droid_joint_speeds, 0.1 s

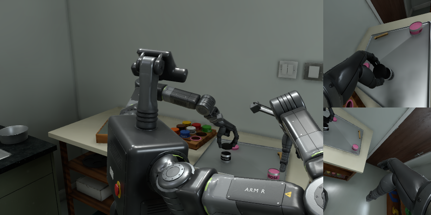R joints 119 60 -82 124 -90 81 -134, 416 -187 231, 0 0 -100, 94 34 0, 96, tips 15 -12 123, 21 106 124, 4 106 125, -13 107 122, -28 104 102. L joints 123 64 -118 119 68 -58 58, 490 264 85, 0 0 -100, -100 8 0, 46, tips 15 -16 124, 24 -77 125, 7 -77 125, -10 -42 56, -22 -42 51. Torso joints 238. Base. Camera -221 -781 646, 34 89 -29, 93 -36 -1

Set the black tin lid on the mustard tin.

[0.00, 0.00, 0.00, 0.00, 0.00, 0.00, 0.00, 0.00, 0.000, 0.000, 0.000, 0.000, 0.000, 0.000, 0.000, 0.000, 0.000, 0.000, 0.000, 0.000, 0.000, 0.000, 0.000, -0.03, 0.01, 0.00, 0.07, -0.07, -0.01, 0.08, 0.68, 0.000, 0.000, 0.000, 0.000, 0.000, 0.000, 0.000, 0.000, 0.000, 0.000, 0.000, 0.000, 0.000, 0.000, 0.000, 0.000, 0.000, 0.000, 0.00]
